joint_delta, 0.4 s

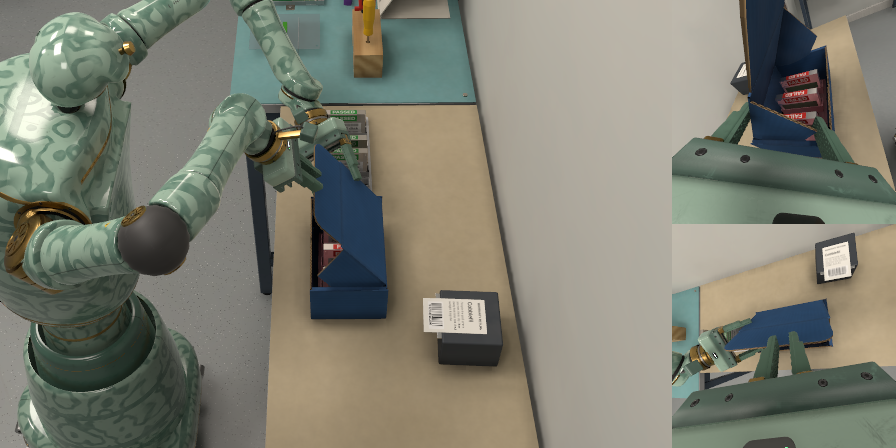R joints 145 30 -109 116 -110 74 65, 513 -61 304, 56 19 -81, 10 -98 -16, 16. L joints 123 43 -135 108 -137 -12 14, 555 77 146, 34 -83 -45, -81 -1 -59, 83. Torso joints 247. Base. Camera 536 -1103 1375, 1 66 -75, 100 -1 0

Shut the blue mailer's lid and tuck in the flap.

R451468472504445447573500 L500499498499500497502495
